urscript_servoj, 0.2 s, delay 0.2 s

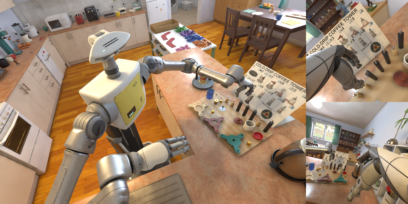R joints 11 71 10 138 -88 45 -157, 410 -167 417, 18 61 -77, 74 43 52, 104, tips 9 -10 133, 25 112 135, 7 113 135, -11 113 131. L joints 30 59 -28 98 32 -82 66, 673 504 171, -1 0 -100, -81 -59 0, 54, tips 13 -16 134, 26 -86 135, 6 -86 135, -11 -44 71. Torso joints 882. Base. Camera 529 -396 927, -40 58 -71, 88 45 -13
servoj([0.1835, 1.2330, 0.1804, 2.4089, -1.5285, 0.7901, -2.7450]) # right
rq_move(0) # right
set_thumb([0.009, -0.010, 0.133]) # right
set_index([0.025, 0.112, 0.135]) # right
set_middle([0.007, 0.113, 0.135]) # right
set_ring([-0.011, 0.113, 0.131]) # right
servoj([0.5211, 1.0337, -0.4851, 1.7174, 0.5623, -1.4285, 1.1562]) # left
rq_move(121) # left
set_thumb([0.013, -0.016, 0.134]) # left
set_index([0.026, -0.086, 0.135]) # left
set_middle([0.006, -0.086, 0.135]) # left
set_ring([-0.011, -0.044, 0.071]) # left
set_torso([0.882])
set_base([0.000, 0.000, 0.0000])

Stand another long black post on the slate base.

servoj([0.1824, 1.2336, 0.1838, 2.4112, -1.5267, 0.7901, -2.7430]) # right
servoj([0.6464, 0.9287, -0.5788, 1.5673, 0.5253, -1.3821, 1.1366]) # left
set_thumb([0.013, -0.015, 0.133]) # left
set_base([0.000, 0.000, -0.0002])
